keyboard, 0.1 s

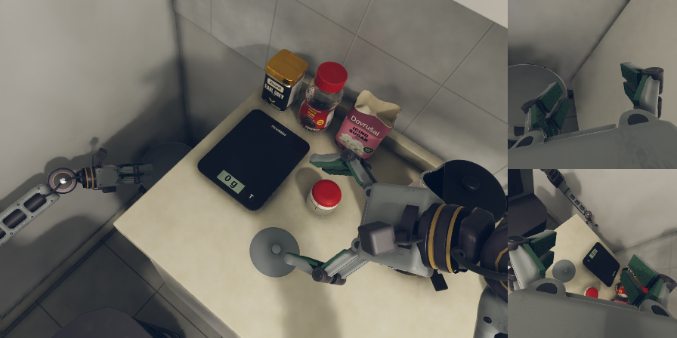R 111 413 165, -65 65 40, 24 -32 92, 112. L -241 1009 515, 88 33 34, 46 -76 -46, 96. Camera 1607, 9 88 47, 100 -10 0

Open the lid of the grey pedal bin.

R> d1 r1 L> a13 f18 k2 q4 x3
